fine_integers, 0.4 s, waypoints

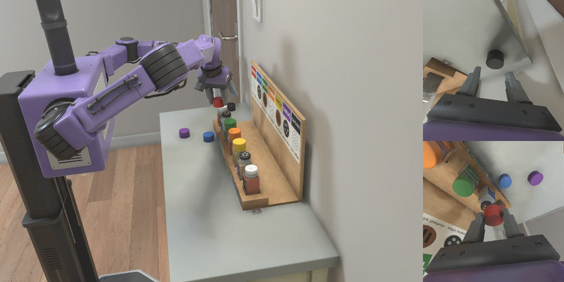R 494 119 164, 15 31 -94, -90 44 1, 40. L 579 397 60, 34 -39 -86, 75 66 0, 54. Base. Camera 340 -1089 660, 9 88 -47, 99 -13 -7
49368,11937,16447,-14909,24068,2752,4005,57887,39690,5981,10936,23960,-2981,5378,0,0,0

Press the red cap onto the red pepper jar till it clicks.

51676,19762,15619,-14323,24248,2661,15,57887,39671,6007,10937,23960,-2985,5378,2,1,-4
